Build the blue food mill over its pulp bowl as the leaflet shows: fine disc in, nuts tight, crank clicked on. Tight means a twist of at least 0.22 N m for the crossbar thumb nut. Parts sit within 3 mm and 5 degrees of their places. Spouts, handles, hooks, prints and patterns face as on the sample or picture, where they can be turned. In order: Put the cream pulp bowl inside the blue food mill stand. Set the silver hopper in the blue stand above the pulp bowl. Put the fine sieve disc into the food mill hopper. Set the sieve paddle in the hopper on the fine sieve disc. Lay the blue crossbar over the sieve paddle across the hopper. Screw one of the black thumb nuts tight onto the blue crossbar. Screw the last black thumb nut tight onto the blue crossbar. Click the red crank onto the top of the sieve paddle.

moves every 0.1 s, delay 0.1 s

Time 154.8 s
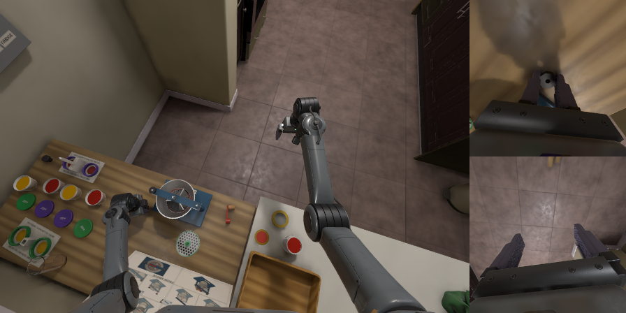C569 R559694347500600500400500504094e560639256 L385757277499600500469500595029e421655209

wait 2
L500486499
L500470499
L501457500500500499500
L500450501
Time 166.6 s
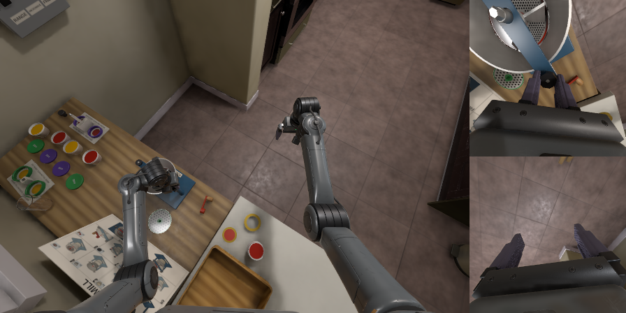C569 R559692350500600500400500505094e559637259 L430718301500600500598500518029e432654221

hold
hold
hold
L500500500500496500500
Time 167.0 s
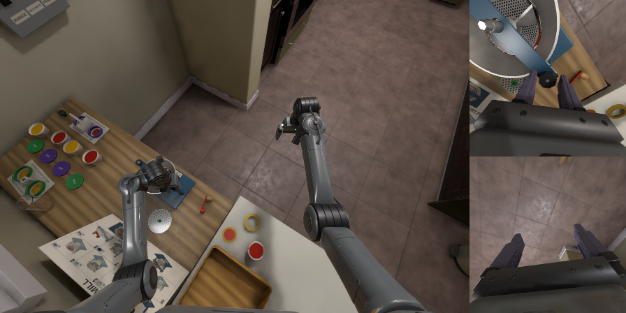C569 R559692350500600500400500505094e559637259 L430718301500600500600500508041e432654222

L500500500500477500500
L500500500500456500500
L500500500500447500500
L500500500500446501500
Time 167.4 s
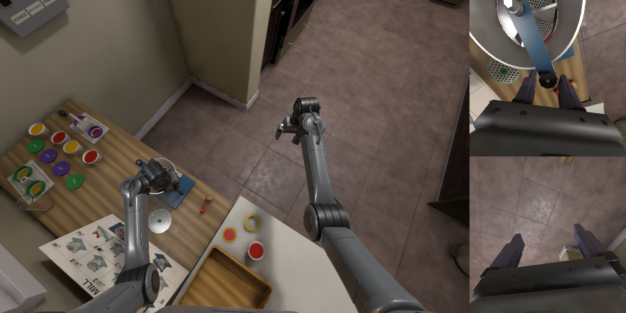C569 R559692350500600500400500505094e559637259 L430718301500600500586500551041e433654219

L500500500500446501500
L500500500500446500500
L500500499500446500500
L500500500500446500500
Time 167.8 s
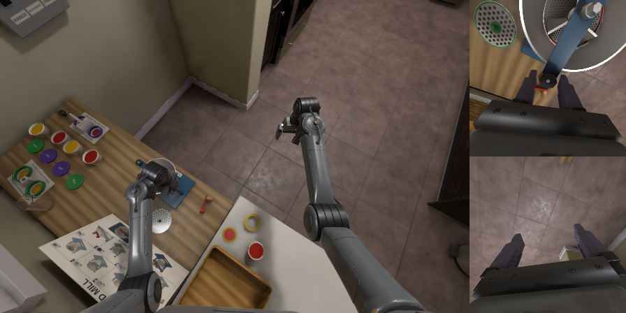C569 R559692350500600500400500505094e559637259 L430718301500600500520500598041e435655215

L500500500500446500500
L500500500500446501500
L500500500500446501500
L500500500500446500500
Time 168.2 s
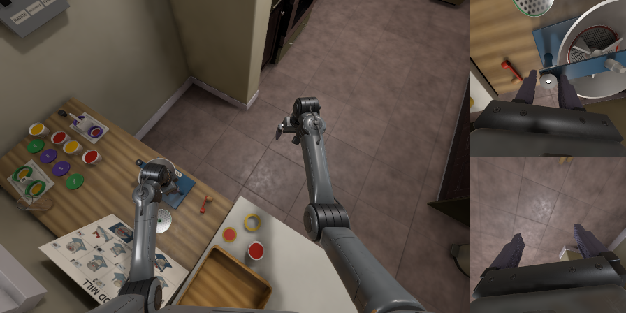C569 R559692350500600500400500505094e559637259 L430718301500600500440500580041e436655212

L500500500500446500500
L500500500500446501500
L499500500500446501500
L499500500500446500500
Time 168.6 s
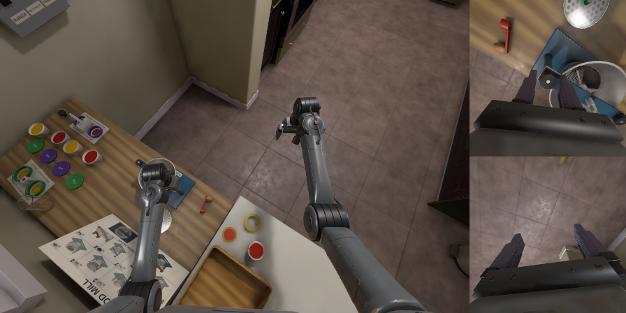C569 R559692350500600500400500505094e559637259 L430718301500600500400500509041e436655211

L500500501500445500500
L501500500500445500500
L500500500500446500500
L500500500500446500500
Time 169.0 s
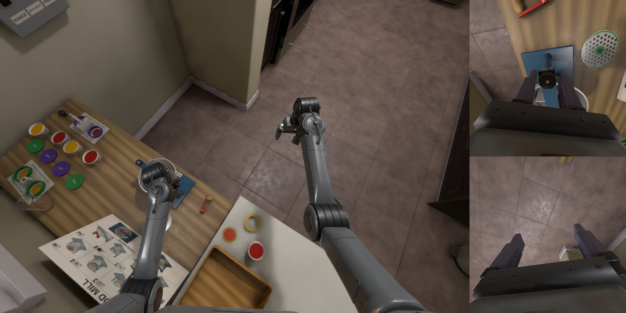C569 R559692350500600500400500505094e559637259 L430718301500600500427500432041e436655212

L500500501500446501500
L500500500500446501500
L499499500500446500500e503500516
L500500500500446500500
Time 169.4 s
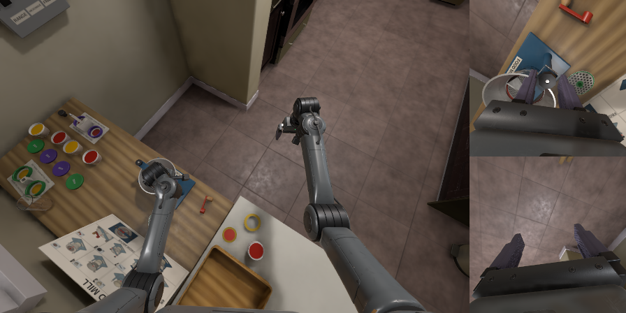C569 R559692350500600500400500505094e559637259 L430718301500600500501500400041e437655216

L501500500500446500500e504499512
L500500499500446500500e501499504
L499500500500446500500e500500502
L500500500500446500500e499500502
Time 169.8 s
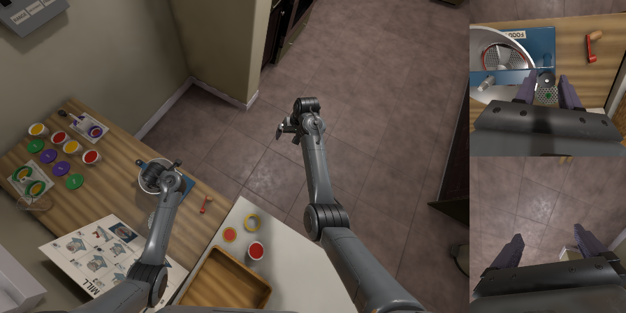C569 R559692350500600500400500505094e559637259 L430718301500600500575500434041e439654221

L501500500500445500500e499500500
L500500500500449500500e499499499
L499500500500469500500
L500500500500490500500
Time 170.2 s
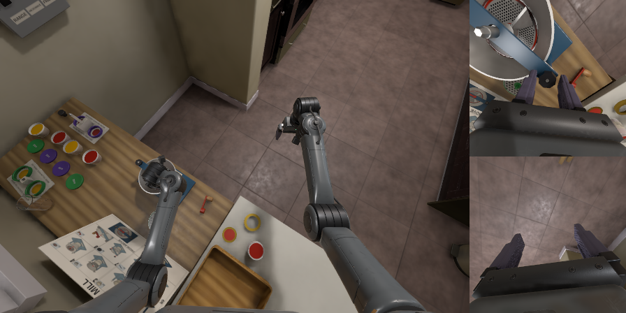C569 R559692350500600500400500505094e559637259 L430718301500600500600500504041e438654222

hold
L500500500500500500482
hold
hold
hold
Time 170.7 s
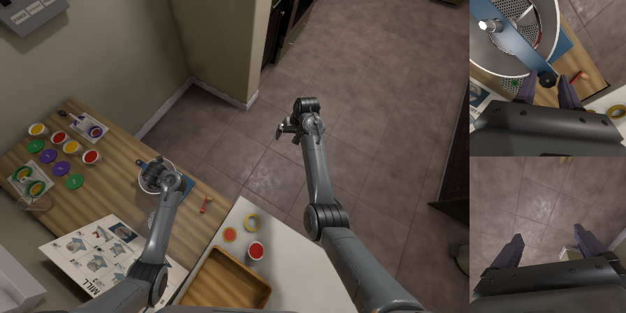C569 R559692350500600500400500505094e559637259 L430718301500600500600500508041e439654222

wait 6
L501500500
hold
hold
L501500500500523500500
L501500500500547500500
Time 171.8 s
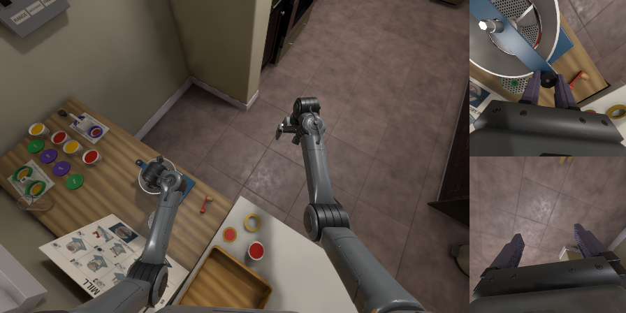C569 R559692350500600500400500505094e559637259 L430718301500600500600500508029e439654222

L501500500500555500500
L501500500500555500500
L501500500500555500500
L501500500500555500500
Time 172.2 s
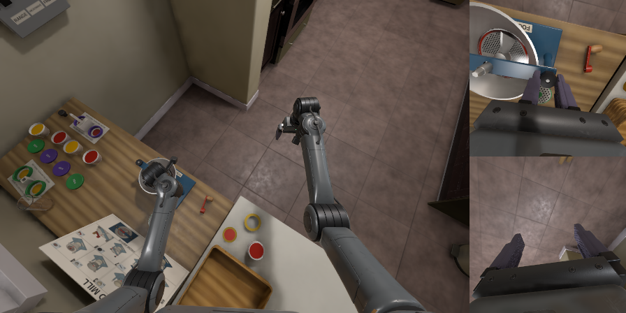C569 R559692350500600500400500505094e559637259 L430718301500600500578500437029e437655217

L502501500500555500500
L502501500500555500500
L502501500500555500500
L502501500500555500500
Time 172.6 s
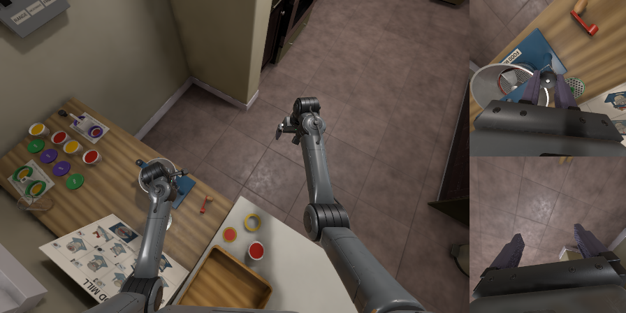C569 R559692350500600500400500505094e559637259 L430718301500600500505500400029e436655213

L502501499500555500500
L502501499500555500500
L502501499500555500500
L502501499500555500500
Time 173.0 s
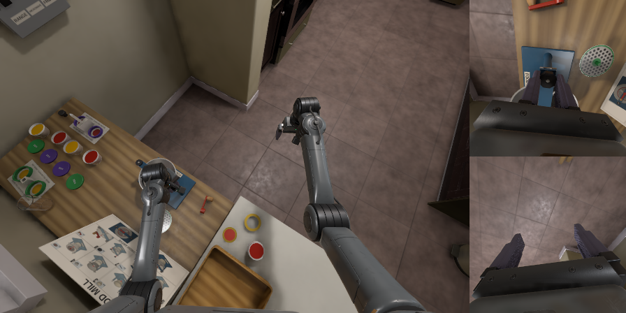C569 R559692350500600500400500505094e559637259 L430718301500600500429500429029e436655211

L502501499500555500500
L501501499500555500500
L501501499500555500500
L501501499500554500500
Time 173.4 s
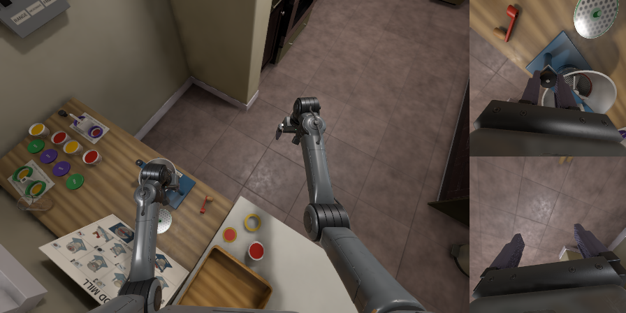C569 R559692350500600500400500505094e559637259 L430718301500600500400500506029e436655212

L501501499500554500500
L501501499500554500500
L501501499500554500500e496500512
L501501499500555500500
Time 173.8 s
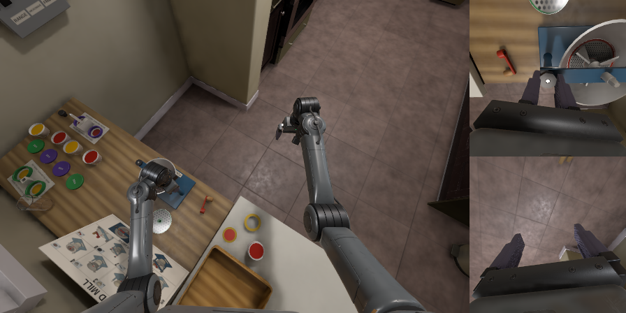C569 R559692350500600500400500505094e559637259 L430718301500600500437500578029e435655214

L501501499500555500500
L501501499500554500500
L501501500500554500500e493498510
L501501500500554500500e496499504
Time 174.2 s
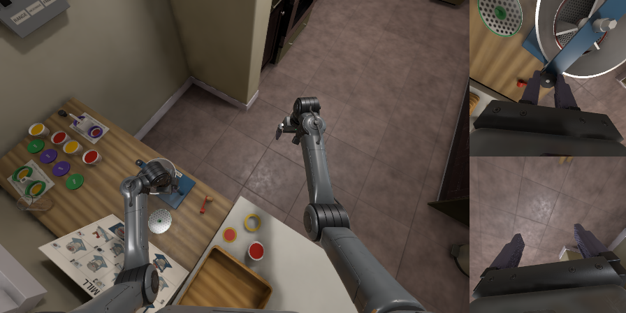C569 R559692350500600500400500505094e559637259 L430718301500600500516500599029e432654220

L501501500500554500500e499499501
L501501500500555500500e500500500
L501501500500555500500e499500500
L501501500500550500512e498500501
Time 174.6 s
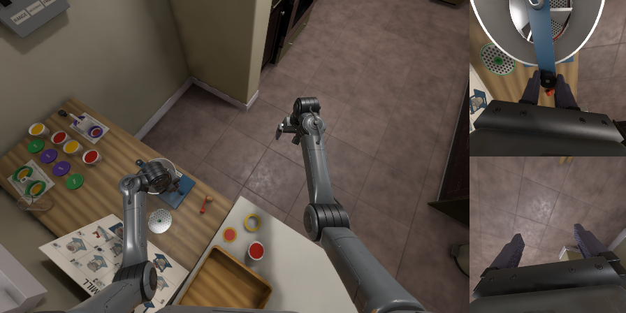C569 R559692350500600500400500505094e559637259 L430718301500600500584500554029e432654221

L501501500500531500500
hold
L501501500500501500500
hold
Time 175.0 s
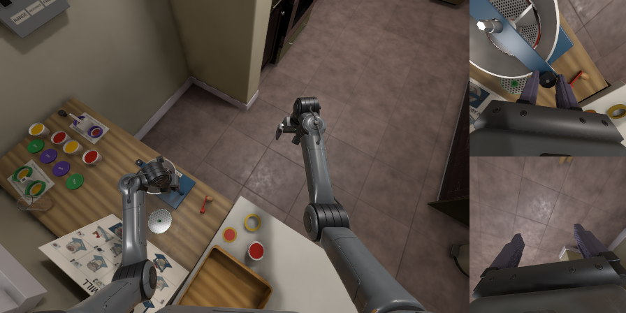C569 R559692350500600500400500505094e559637259 L430718301500600500600500507040e431654222

hold
L500499500500496500500
L500499500500478500500
L500500501500458500500
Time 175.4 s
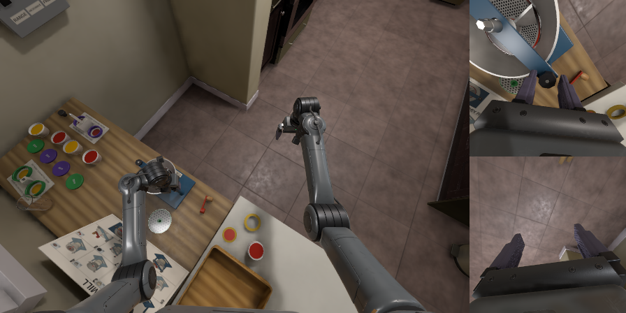C569 R559692350500600500400500505094e559637259 L430718301500600500600500510041e431654222

L500500500500450500500
L500500500500449500500
L500500500500449500500
L500500500500450501500
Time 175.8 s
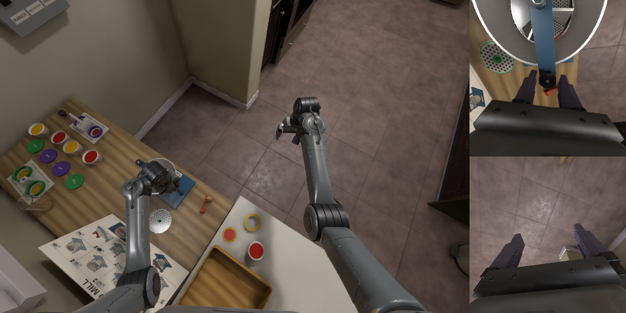C569 R559692350500600500400500505094e559637259 L430718301501600500569500572041e434655217

L500500500500450501500
L500500500500449500500
L500500500500449500500
L500500500500449500500
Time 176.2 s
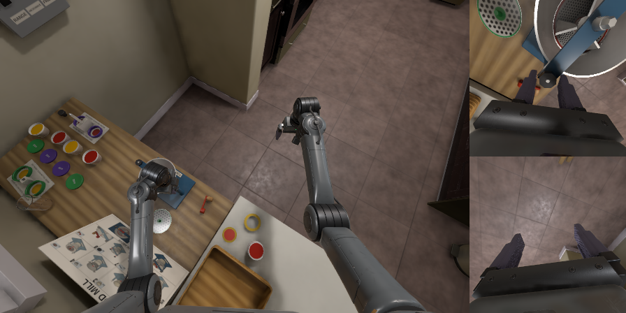C569 R559692350500600500400500505094e559637259 L430718301500600500498500600041e436655213

L500500500500449501500
L500500500500450501500
L500500500500450500500
L500500500500449500500
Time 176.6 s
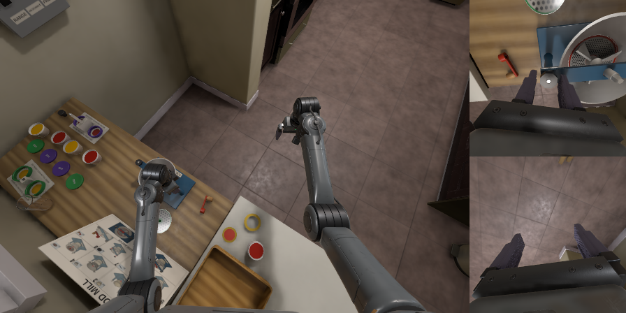C569 R559692350500600500400500505094e559637259 L430718301500600500428500570041e436655211

L500500500500449500500
L499500500500449500500
L500500500500450501500
L500500500500450501500
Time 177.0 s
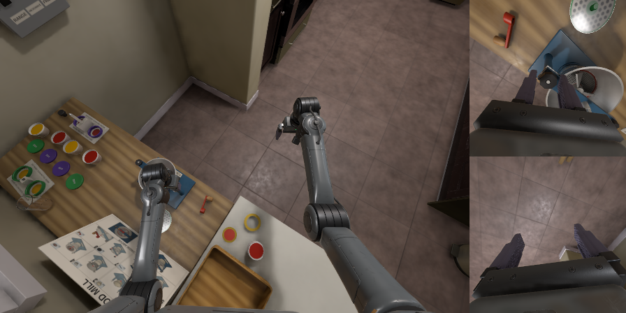C569 R559692350500600500400500505094e559637259 L430718301500600500400500498041e436655211

L499500500500449500500
L500500500500453500500
L501500500500471500500
hold
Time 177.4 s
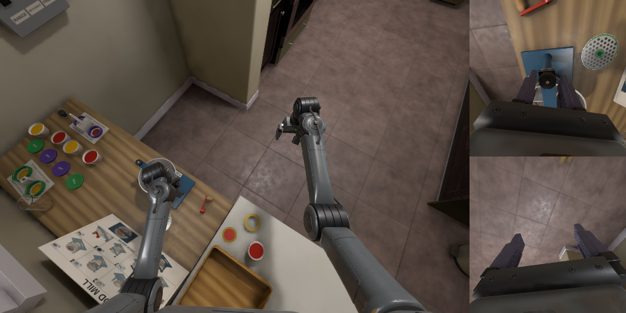C569 R559692350500600500400500505094e559637259 L430718301500600500429500430041e436655213

L500500500500499500500
L500500500500500500482
hold
L500500500
hold
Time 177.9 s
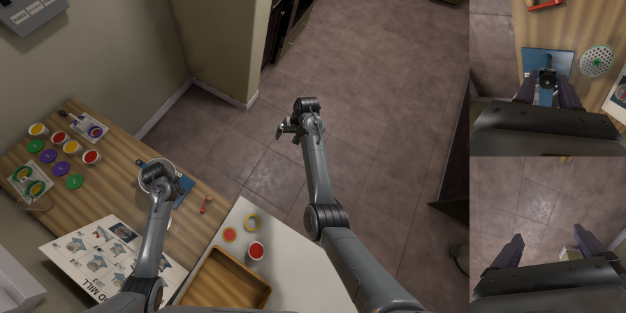C569 R559692350500600500400500505094e559637259 L430718301500600500436500423041e436655213

hold
hold
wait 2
L500500500500522500500
L500500500500544500500
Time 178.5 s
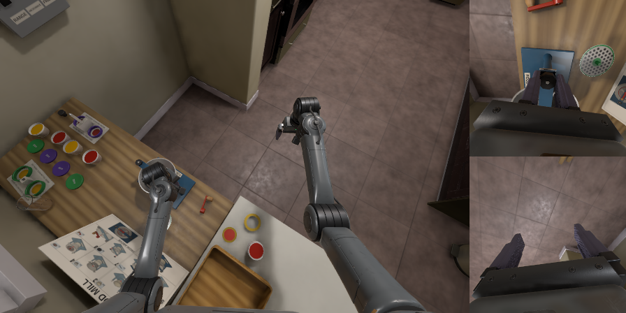C569 R559692350500600500400500505094e559637259 L430718301500600500436500424029e436655213

L500500501500550500500
L500500501500550500500
L501500501500550500500
L501500501500550500500
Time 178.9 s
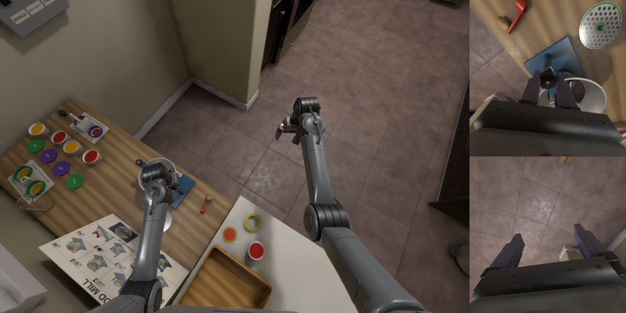C569 R559692350500600500400500505094e559637259 L430718301500600500401500485029e436655211

L501500501500550500500
L501500501500551500500
L502500501500551500500
L502500501500550500500
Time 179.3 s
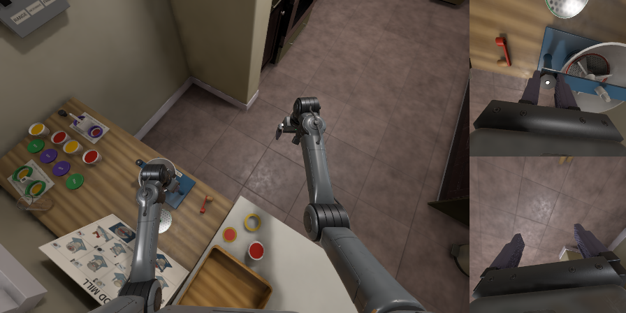C569 R559692350500600500400500505094e559637259 L429718301500600500419500558029e436655211

L502500501500550500500
L502500500500550500500
L503500500500550500500
L503500500500551500500
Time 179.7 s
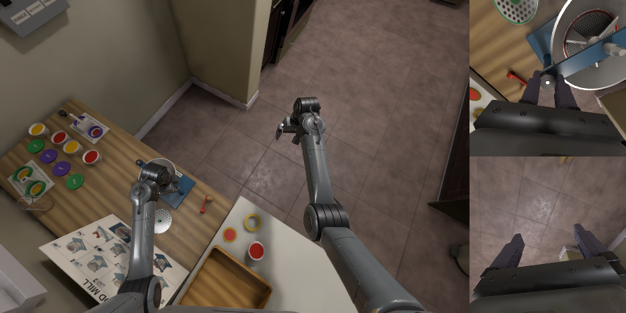C569 R559692350500600500400500505094e559637259 L429718301500600500483500598029e435655213

L503500500500551500500e498499504
L503500499500550500500
L503500499500550499500
L503500499500551499500
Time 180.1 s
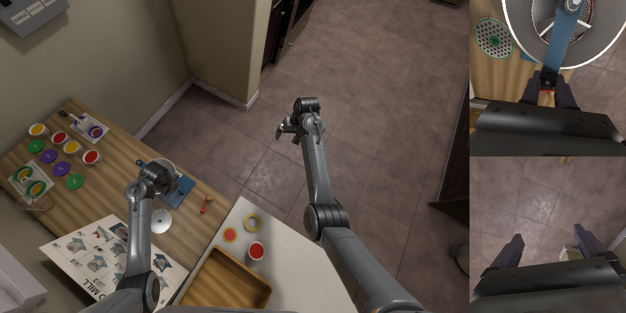C569 R559692350500600500400500505094e559637259 L429719301499600500557500582029e434655216

L502500499500551500500
L502500499500550500500
L502500498499550500500e497499509
L502500498499548500500e500500505
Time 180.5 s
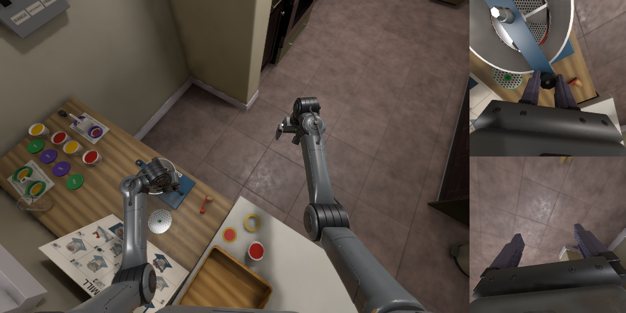C569 R559692350500600500400500505094e559637259 L430719301500600501598500520029e430654220

L501500498499531500500
L501500499500512500504
hold
hold
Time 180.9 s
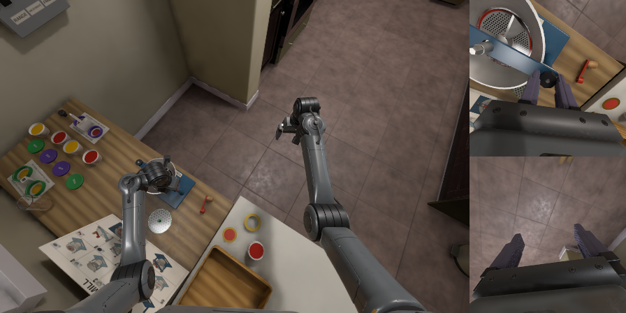C569 R559692350500600500400500505094e559637259 L430719301500600500597501476030e430654222

hold
hold
L502500500500501500520
hold
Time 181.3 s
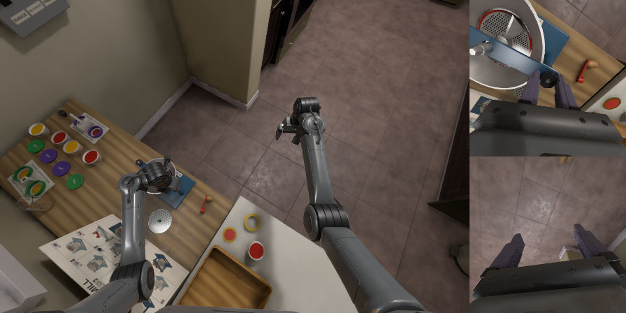C569 R559692350500600500400500505094e559637259 L430719301500600500597500475037e430654222

hold
hold
L500494501500497500500
L503482500500491500500e533501496
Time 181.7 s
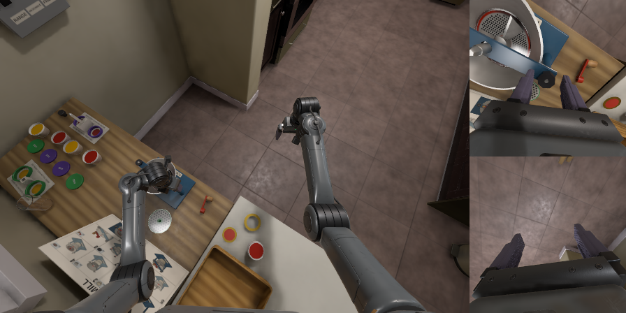C569 R559692350500600500400500505094e559637259 L430718301499600500597501475050e430654222

L508480497501480501500
L512488492501465503500
L513496492502456504500
L514501493503454503500
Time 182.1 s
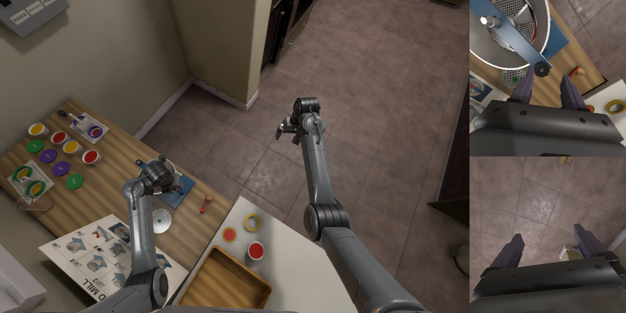C569 R559692350500600500400500505094e559637259 L434712299497600501599503515050e439655217

L514503494504453502540
L513504494505453502540
L513506494505454502540
L513506494506454502540
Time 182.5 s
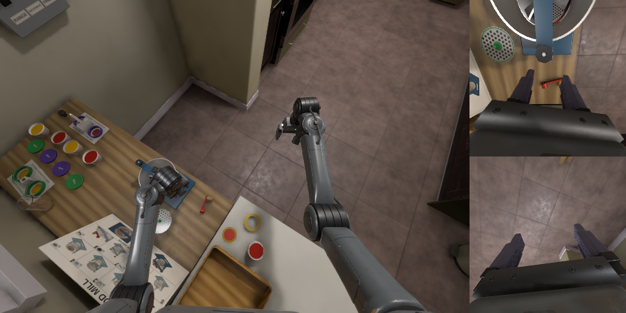C569 R559692350500600500400500505094e559637259 L440713296491600503565503576056e431654209

L513506494506453502531
L512507494507453502500
L513507494508454501500
L512506494509454501500
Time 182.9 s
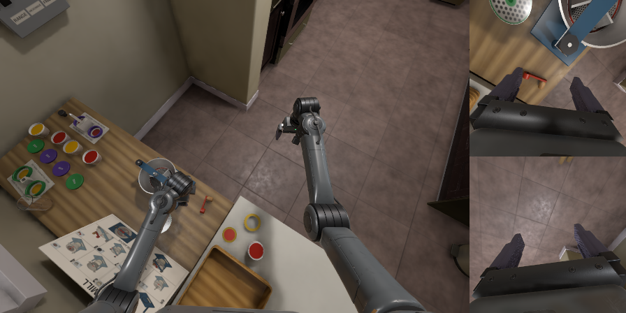C569 R559692350500600500400500505094e559637259 L446716293485599505499495600093e421653208

L513506495509454501500
L513506495510454501500
L513506494510454500500
L512506494511454500500
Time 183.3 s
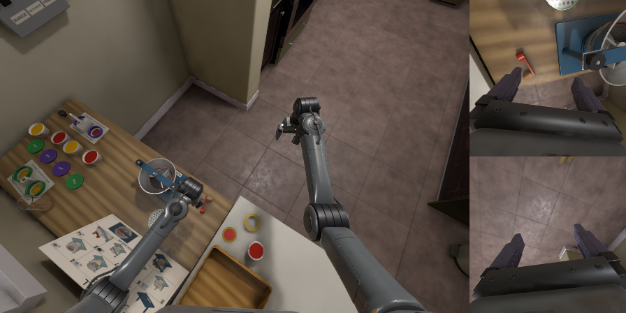C569 R559692350500600500400500505094e559637259 L451719291480598507435481573094e414652211

L513507494512454500500
L512507495512455500500
L512508495513455499500
L511510495514455499500
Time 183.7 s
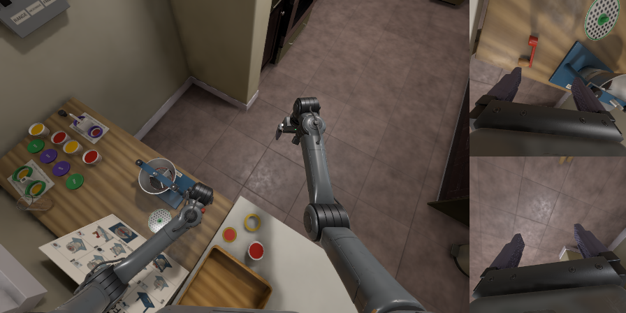C569 R559692350500600500400500505094e559637259 L457722288474596509404474510094e412651218

L509512495514455499500
L508513496514456499500
L507514497515456499500
L505514498516456499500
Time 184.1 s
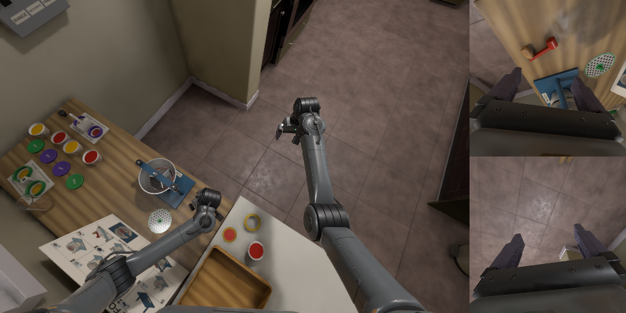C569 R559692350500600500400500505094e559637259 L461728286469595510421481442094e416652224

L504517498515460499500
L503521499513468499500
L501518499509479499500
L500509499504491500500
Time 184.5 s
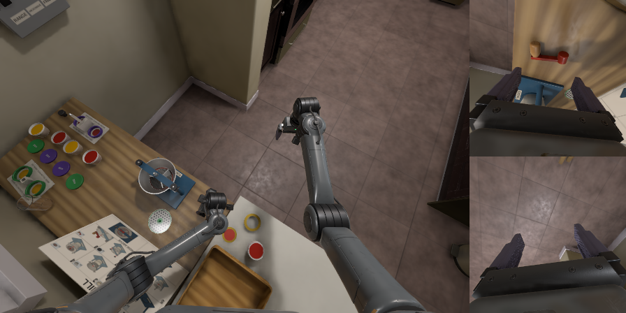C569 R559692350500600500400500505094e559637259 L462736285465593512464498407094e428654224

hold
hold
hold
L500508500
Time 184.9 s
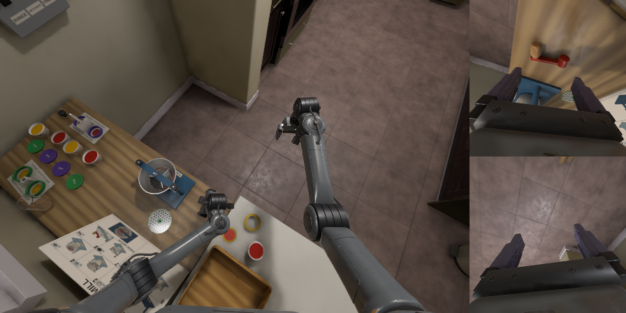C569 R559692350500600500400500505094e559637259 L462737285464593512469500405094e431654223

L500516500
L501522499499501499500
L500525500499502499500
L500524500
